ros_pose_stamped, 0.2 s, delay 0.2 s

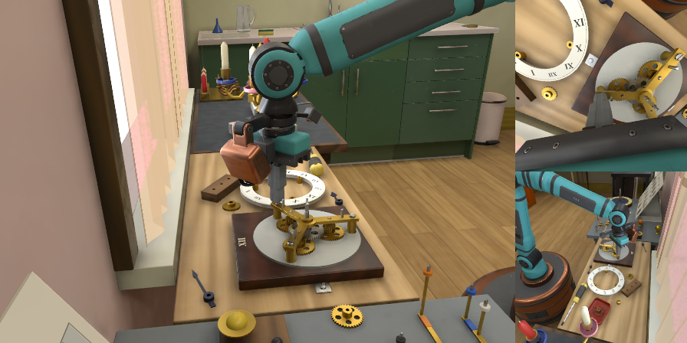R 700 213 72, 0 0 -100, -90 43 0, 0. Camera 548 897 417, 24 -89 -39, -97 -25 -3
pose: {position: {x: 0.6999, y: 0.2132, z: 0.0722}, orientation: {x: 0.534, y: -0.845, z: -0.001, w: 0.001}}
gripper: {position: 0.0000}

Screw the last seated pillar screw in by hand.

pose: {position: {x: 0.7001, y: 0.2120, z: 0.0657}, orientation: {x: 0.062, y: -0.998, z: 0.001, w: -0.001}}
gripper: {position: 0.0005}
